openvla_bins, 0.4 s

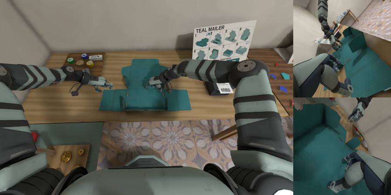R 43 -50 749, 0 53 85, -95 -26 17, 48, tips 13 -2 103, 12 81 105, 6 36 62, -8 34 55. L -233 -42 689, 18 49 85, -96 27 5, 30, tips 13 -10 91, 13 -69 92, 6 -37 62, -8 -34 55. Base. Head -1 58. Camera 642, 0 -53 -85

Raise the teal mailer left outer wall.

127 141 147 128 128 128 151 128 128 128 128 128 128 128 128 128 128 128 128 102 150 161 128 128 128 90 128 128 128 128 128 128 128 128 128 128 128 128 128 128 128 128 128
